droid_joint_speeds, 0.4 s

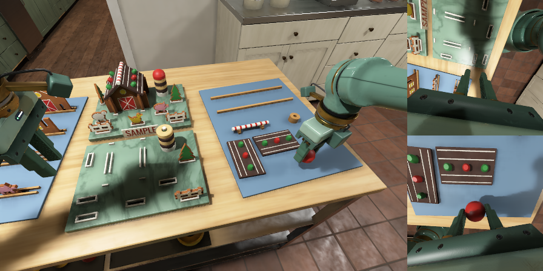R joints 92 75 -86 126 119 -106 67, 398 -331 64, 0 0 -100, 30 -95 0, 43. L joints 103 52 -74 125 148 -130 32, 402 210 180, 0 1 -100, -100 0 0, 23. Torso joints 262. Base. Head -12 49. Camera 174 -16 454, 65 -13 -75, -20 -98 0

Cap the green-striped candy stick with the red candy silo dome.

[0.44, -0.73, -0.07, -0.19, 0.44, -0.27, 0.71, 0.64, 0.00, 0.00, 0.00, 0.00, 0.00, 0.00, 0.00, 0.79, 0.001, 0.000, 0.000, 0.000, 0.00, 0.00]
